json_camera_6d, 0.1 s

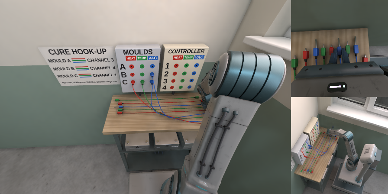R 424 96 688, 50 63 59, 8 65 -76, 13. Base. Camera 539, 0 -76 -65
{"arm": {"position": [0.424, 0.096, 0.688], "rotation": [0.865, -0.425, -0.268, 0.083, 0.647, -0.758], "gripper": 0.013}, "base": [0.000, 0.000, 0.000]}

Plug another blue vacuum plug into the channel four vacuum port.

{"arm": {"position": [0.423, 0.090, 0.682], "rotation": [0.864, -0.430, -0.262, 0.092, 0.646, -0.757], "gripper": 0.000}, "base": [0.000, 0.000, 0.000]}
